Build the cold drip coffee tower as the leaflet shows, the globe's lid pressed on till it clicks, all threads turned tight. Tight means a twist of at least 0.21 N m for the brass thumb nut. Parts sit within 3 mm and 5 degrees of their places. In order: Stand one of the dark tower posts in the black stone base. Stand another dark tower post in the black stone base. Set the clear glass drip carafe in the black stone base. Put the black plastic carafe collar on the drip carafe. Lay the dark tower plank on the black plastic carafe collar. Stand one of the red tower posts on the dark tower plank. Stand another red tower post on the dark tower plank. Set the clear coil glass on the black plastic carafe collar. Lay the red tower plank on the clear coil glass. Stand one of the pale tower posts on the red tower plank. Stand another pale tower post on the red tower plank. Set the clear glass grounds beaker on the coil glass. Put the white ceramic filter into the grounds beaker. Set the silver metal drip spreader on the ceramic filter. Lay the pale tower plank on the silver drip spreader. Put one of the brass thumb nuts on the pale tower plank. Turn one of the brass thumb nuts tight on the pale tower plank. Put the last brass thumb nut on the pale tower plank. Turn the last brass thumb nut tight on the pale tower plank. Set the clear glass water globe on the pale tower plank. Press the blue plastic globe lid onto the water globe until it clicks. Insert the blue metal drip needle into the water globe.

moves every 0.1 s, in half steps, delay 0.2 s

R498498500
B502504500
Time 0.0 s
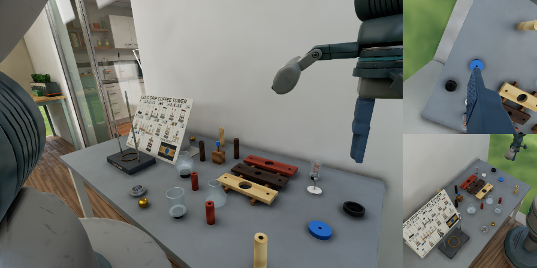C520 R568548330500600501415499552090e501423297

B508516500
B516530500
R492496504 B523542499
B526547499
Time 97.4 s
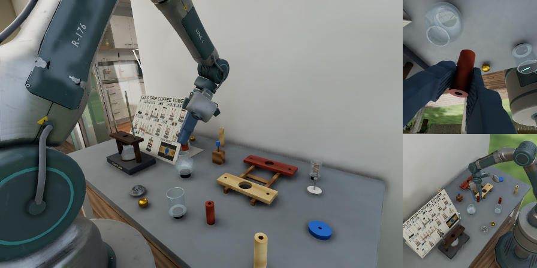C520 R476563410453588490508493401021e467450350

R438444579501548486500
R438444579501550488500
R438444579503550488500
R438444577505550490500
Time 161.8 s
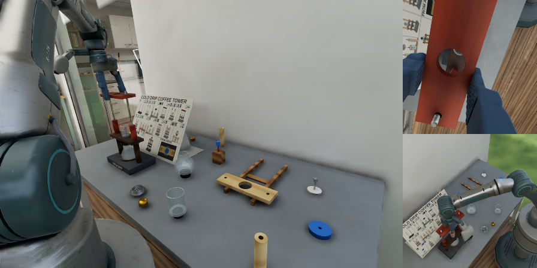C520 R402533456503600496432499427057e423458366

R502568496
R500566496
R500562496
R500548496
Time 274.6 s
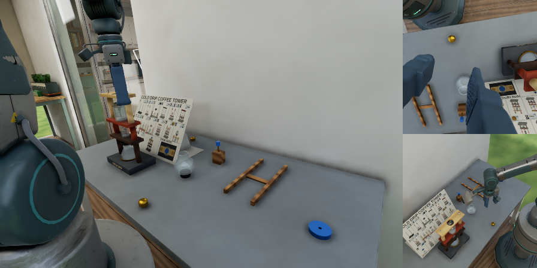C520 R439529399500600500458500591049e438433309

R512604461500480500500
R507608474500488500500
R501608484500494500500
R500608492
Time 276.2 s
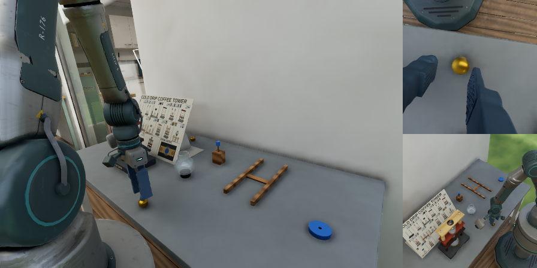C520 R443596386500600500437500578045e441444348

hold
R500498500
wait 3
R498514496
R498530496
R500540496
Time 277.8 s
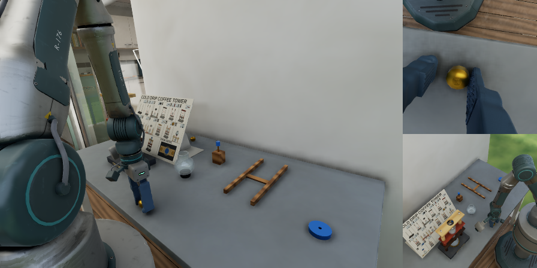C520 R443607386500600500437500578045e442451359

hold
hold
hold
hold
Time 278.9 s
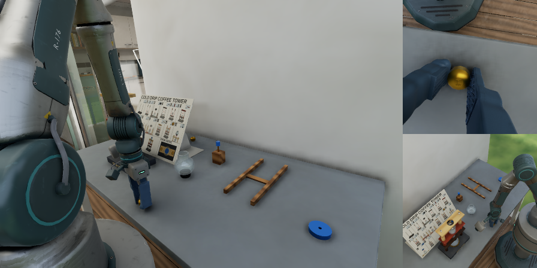C520 R443605386500600500437500578028e442450358

R502456498
R502466498
R500482500
R500492498
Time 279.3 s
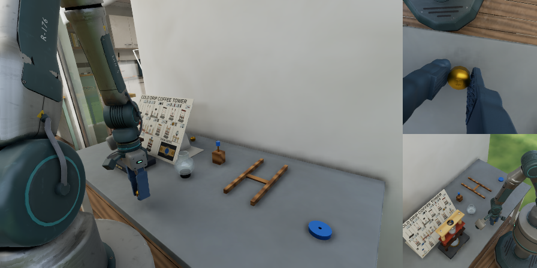C520 R443597386500600500437500578028e441445349

hold
hold
R500478498
R500454498
R502424498
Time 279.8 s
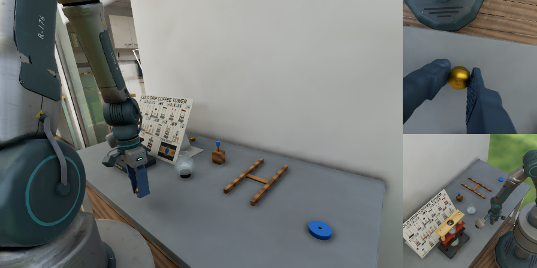C520 R443595386500600500437500578028e441444347

R502404498500498500500
R502390502500496500500
R500386504500490500500
R499384512500478500500
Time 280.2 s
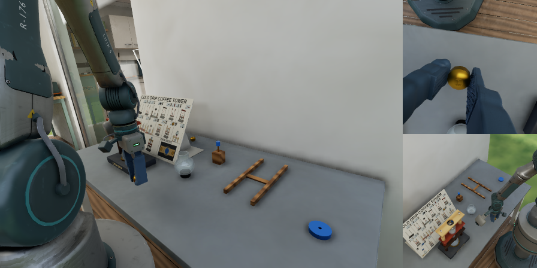C520 R443582386500600500437500578028e440438333

R495388518498464500500
R493398528498448500500
R492412536498434500500
R490434541498426500500
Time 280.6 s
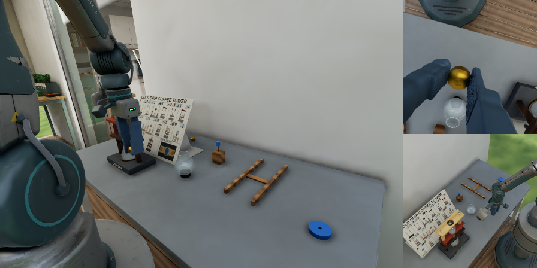C520 R443558388500600501426499567028e439433314

R488452541500426500500
R488466541500426500500
R490470541500424500500
R490472541500424500500
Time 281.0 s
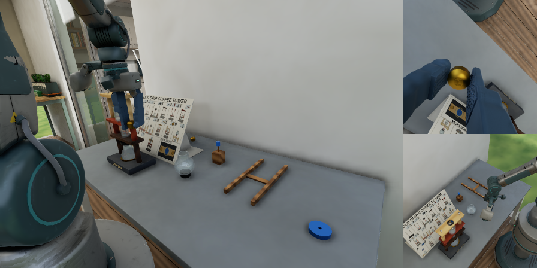C520 R441544396500600500403500523028e439433312

R490472541500424500500
R490472539500424500500
R490470539500424500500
R490470539500426500500
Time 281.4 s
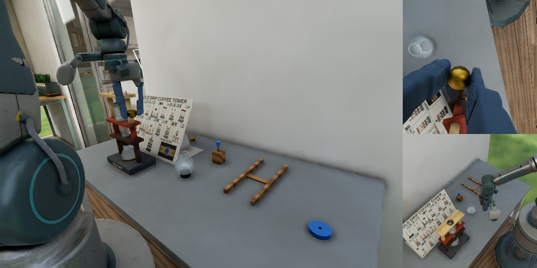C520 R439538405500600500405500469028e438434318

R490470541500426500500
R490472541500424500500
R490470541500424500500
R490470539500424500500
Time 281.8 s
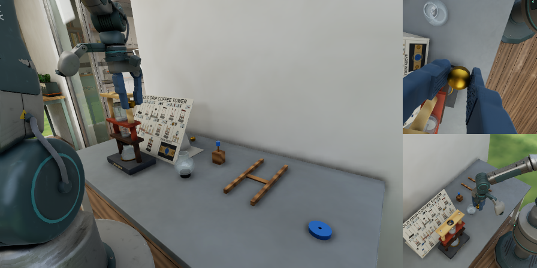C520 R436532413499600500435500424028e438435324

R490470539502424500500
R490472539502424500500
R490470539500426500500
R490470541500426500500
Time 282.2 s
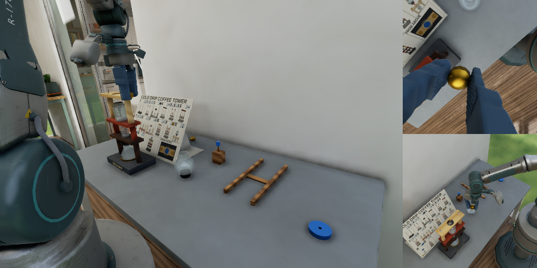C520 R434527422499600500484500401028e437437330

R490470541502424500500
R490470539502424500500
R490470539502424500500
R490474539502424500500
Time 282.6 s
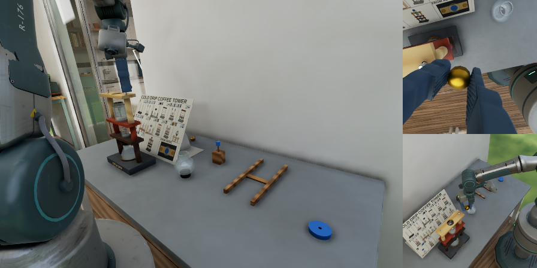C520 R432521431499600500538500407028e437439337

R490480539502426500500
R492488536502428500500
R492498534502434500500
R495510522500454500500
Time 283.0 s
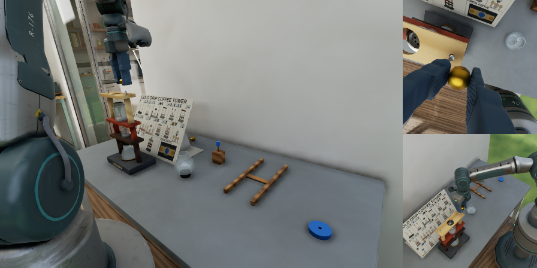C520 R430516439499600500580501441028e436442344

R497518512500474500500
R500514502502488500500
hold
hold
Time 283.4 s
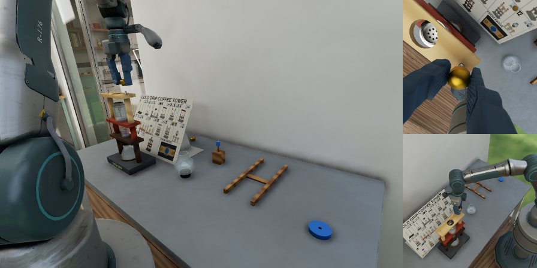C520 R428519445499600500596501472028e435445350

hold
R500498498
R500502496
R500506496
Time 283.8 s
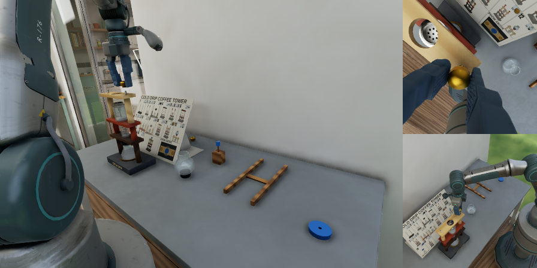C520 R428519445499600501597501474028e435445350

R502506496
R502506496
R502508496
R500508496
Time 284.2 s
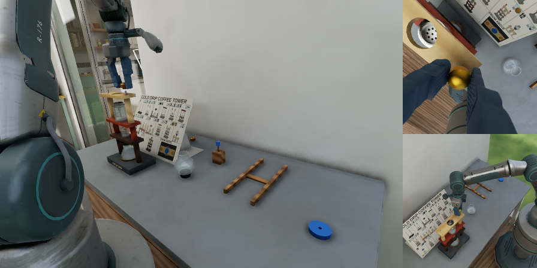C520 R428521445499600501596501474028e435445350

R500508498
R500506498
R502506496
R502506496
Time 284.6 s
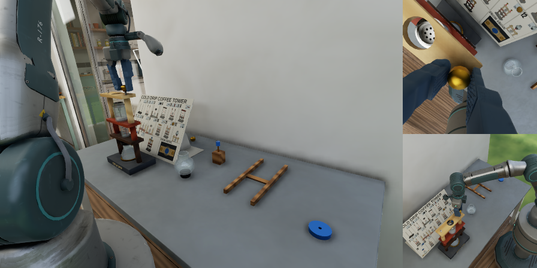C520 R428523445499600501596501474028e435445350

R500508496
R500506498
R500496498
hold
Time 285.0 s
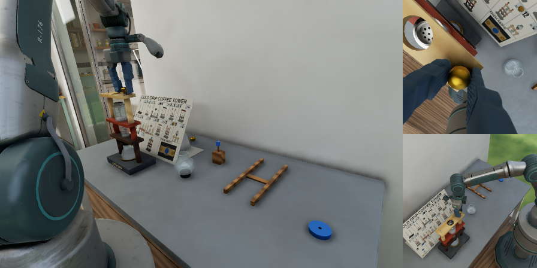C520 R428525445499600501596502474028e435445350

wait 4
R500496494500528500500
R497496490500560500500
R495496488500590500500
R493496488500608502500
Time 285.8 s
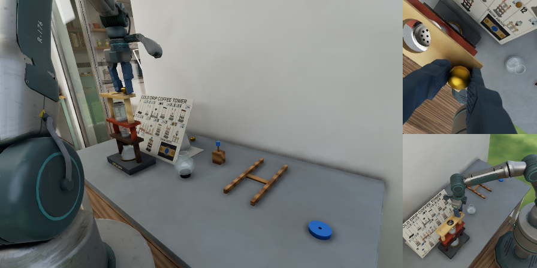C520 R428525444499600501592501462028e435445350

R489496489500618502500
R488496493500620502500
R486496495500618502500
R486496499500618502500
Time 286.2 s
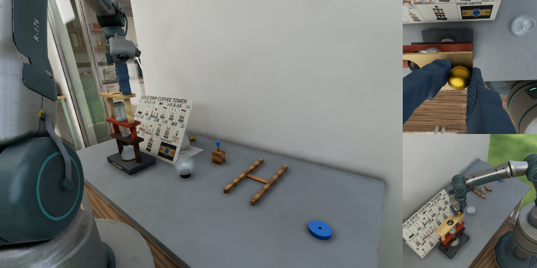C520 R426525442499600501539501408028e435444348

R486496501500618502500
R488496505500618504500
R488496509502618504500
R491496511502618502500
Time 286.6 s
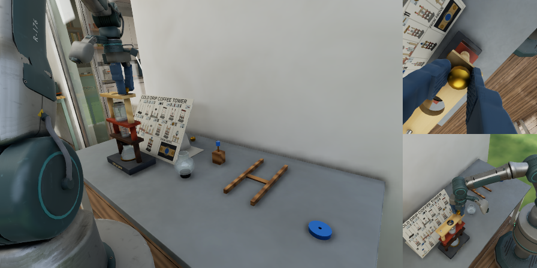C520 R423525442500600500457500410028e433444348

R495496512500618502500
R497496514502618502500
R501496514502620502500
R503496514502620502500
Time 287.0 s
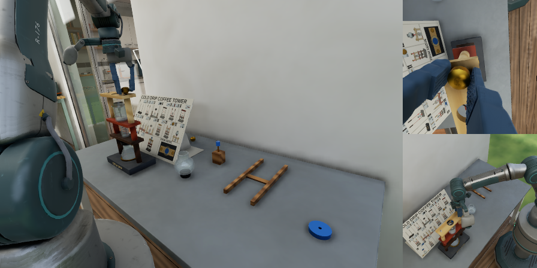C520 R422525445499600500404499473028e433446351

R507496514502618502500
R511496511502618502500
R513496509502618502500
R514496507502618502500
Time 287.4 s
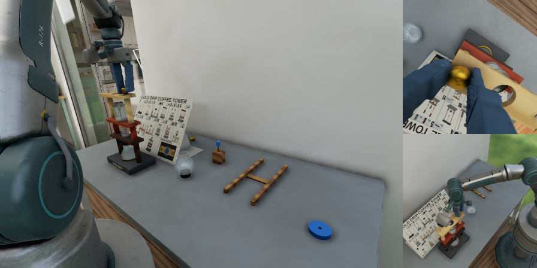C520 R422525447499600500417500555028e433447353

R516496505502618500500
R518496501502618500500
R518496499502618500500
R518496495502618498500
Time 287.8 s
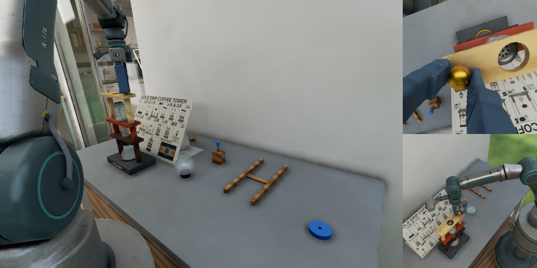C520 R424525449498600500487500599028e433448355

R516496491500618498500
R513496489500616498500
R511496489500600500500
R507496490500578500500
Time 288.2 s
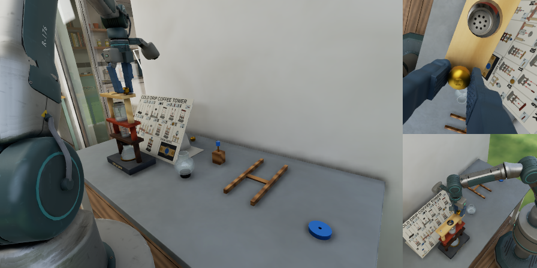C520 R427525448498600500566501575028e435447354

R506496492500544498500
hold
R502496498500502500500
hold
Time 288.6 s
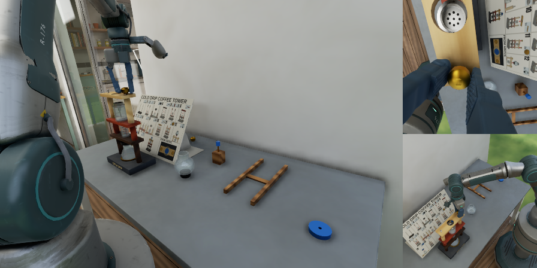C520 R428525447499600501593501537028e435446352

hold
R502498498500500500510
hold
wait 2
R500496496500494500500
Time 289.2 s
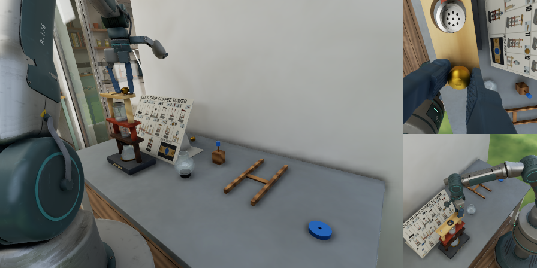C520 R428525447498600501593501537028e435446353

R502496500500472500500
R502496506500442500500
R497498510500412498500
R491498511502392498500
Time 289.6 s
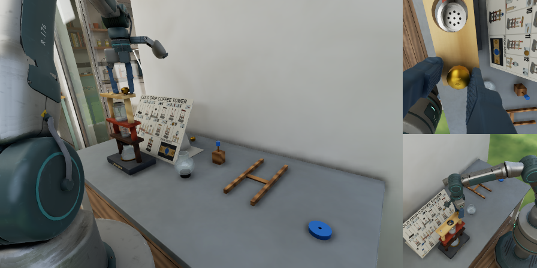C520 R428525447498600501590501544038e435447353

R484498507502384500500
R484496503502382500500
R482496499500380500500
R482496495500380500500
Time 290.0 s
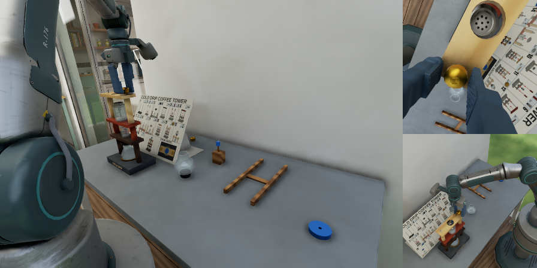C520 R427525450499600500539500592038e434448355

R484496493500382500500
R487496489500382500500
R489496485500382500500
R489498483500382502500
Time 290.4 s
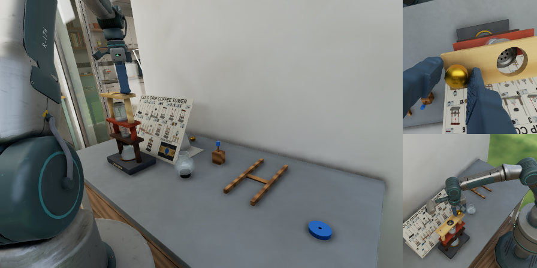C520 R423525450499600500456499590038e433448355

R493498480500380500500
R497498480500380500500
R501496480500382500500
R505498480500382500500
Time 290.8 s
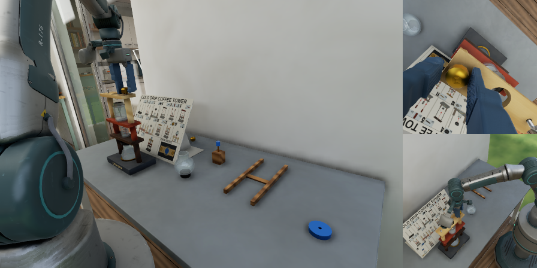C520 R421525447499600501403499526038e432447352

R509498482500382500500
R511496481500382498500
R513496485500382498500
R515498487498380498500
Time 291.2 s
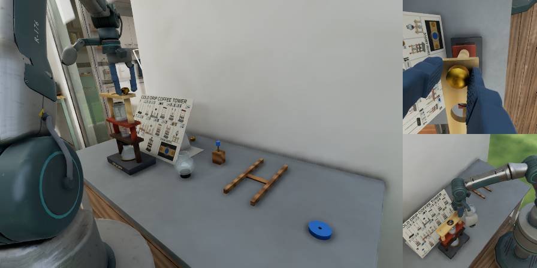C520 R421525443498600501417499444038e433445349

R518498493498380498500
R520498497500382498500
R520496499500382498500
R518496501500382498500
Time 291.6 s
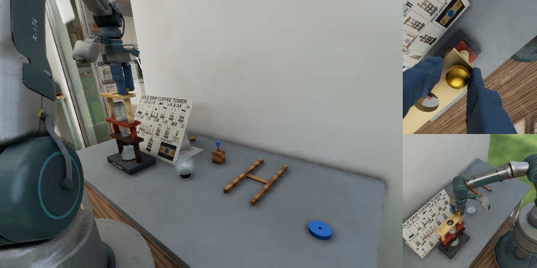C520 R424525442498600501488500401038e434444348

R514498505500382498500
R513498509502384500500
R509498510502400500500
R506498508502422498496
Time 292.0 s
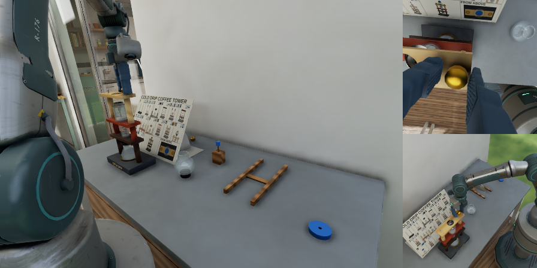C520 R428525443499600500567501426038e435444348

R500498504500456498500
R496496502500484500493
hold
R498496496502502500489
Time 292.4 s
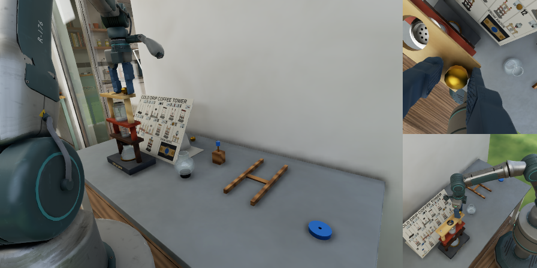C520 R429525445499600500596501473037e435445350

hold
R500496496500500500500
hold
R500496496500504500500
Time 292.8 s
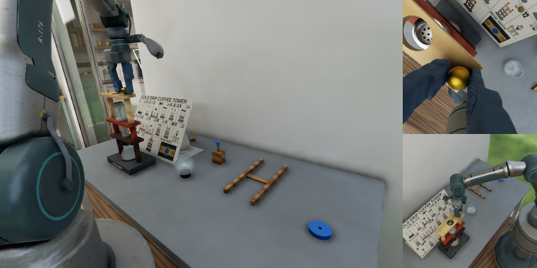C520 R428525445499600501597501474029e435445350

R500496492500528500500
R497496490500558502500
R495496486500588502500
R491496486500608502500
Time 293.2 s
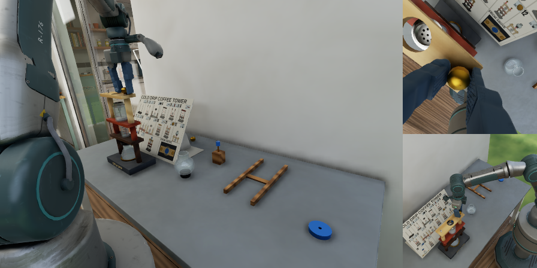C520 R428525445499600501594501467029e435445350

R489496489500616502500
R487496491500618502500
R486496495500618502500
R484496499500620502500
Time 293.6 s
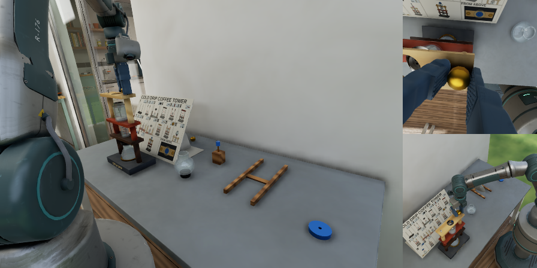C520 R427525443499600501549501413029e435444348

R486496503502620504500
R486496505502618504500
R488496509502618502500
R491496511502618502500
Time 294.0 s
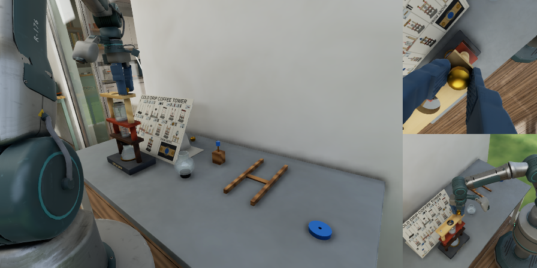C520 R424525442500600500466500406029e433444349

R493496514502618502500
R497496514502618502500
R501496516502618502500
R503496516502618502500
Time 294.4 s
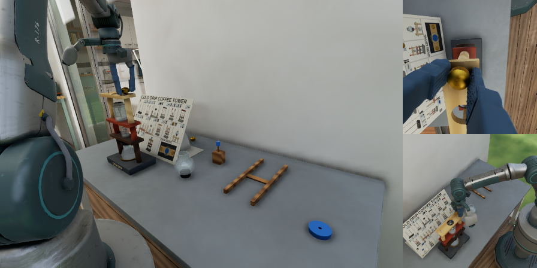C520 R422525444499600500407499463029e433446351

R507496516502620500500
R511496513504620500500
R513496511504618500500
R514496507502618500500
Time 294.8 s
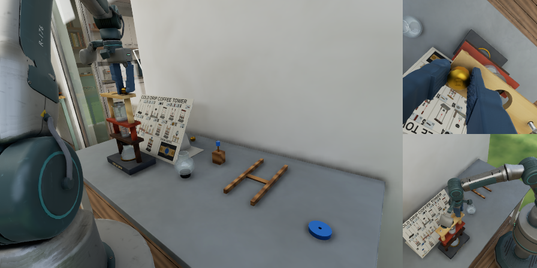C520 R422525447499600499411499546029e433447354

R518496505502618500500
R518496501502618500500
R520496499502618500500
R518496495502620500500
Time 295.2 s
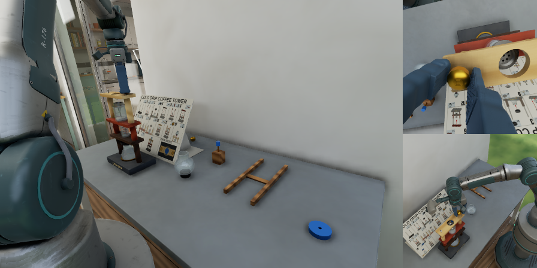C520 R424526449499600500476500597029e433448355

R518496491502620500500
R515496487500616498500
R511496487500598498500
R507496488500576498500
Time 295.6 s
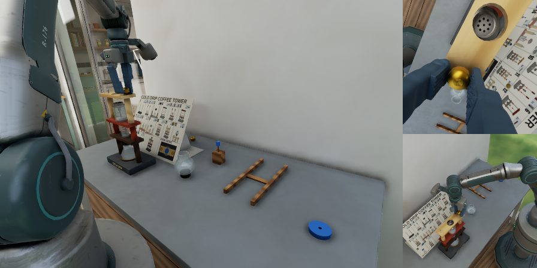C520 R427526449498600501558501581029e435447354

R506496492500544500500
hold
R502496496500502500500
hold
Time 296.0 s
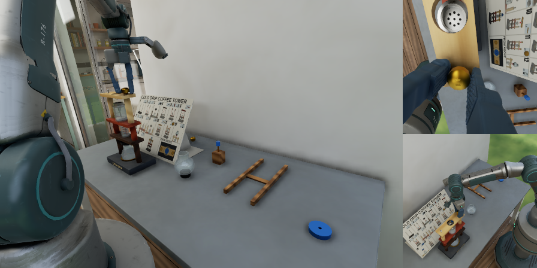C520 R428526447498600501592501538029e435446352

hold
R502496496500500500510
R502496496500500500509
hold
hold
